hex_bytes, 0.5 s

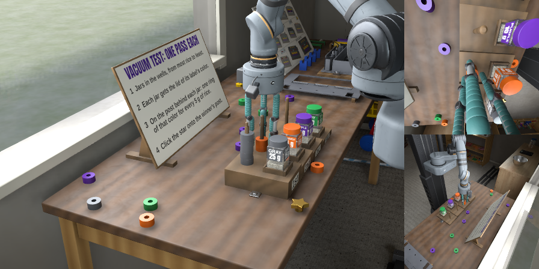R 136 523 1106, -1 100 0, 95 0 33, 43. Base. Camera 590, -2 42 91, 100 4 0

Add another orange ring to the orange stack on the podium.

7FE7F75BE800800800A96800800800
